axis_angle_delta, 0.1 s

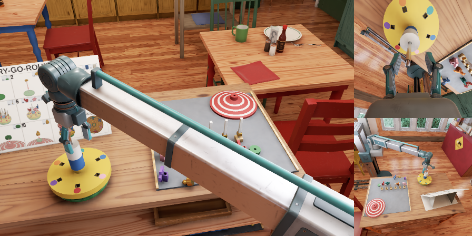R 700 -617 1037, 0 0 -100, -70 -72 0, 56. Base. Camera 526 73 1649, -13 -77 -63, -98 18 -1

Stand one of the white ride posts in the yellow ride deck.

position: -5.2 -1.0 0.6; rotation: 0.00 0.00 -1.00 7.6; gripper: 5.0
base: 0.0 0.0 0.0
